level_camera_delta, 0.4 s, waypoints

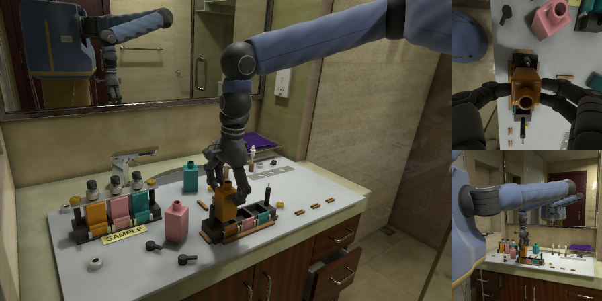R 26 413 712, -3 100 4, -56 -5 82, 45, tips 0 -36 160, 15 31 160, -15 31 160. Base. Camera 1348, 2 37 93, 100 -6 0

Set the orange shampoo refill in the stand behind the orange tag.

R499504500499500499486t500510496i500492497m500493497 B500500500
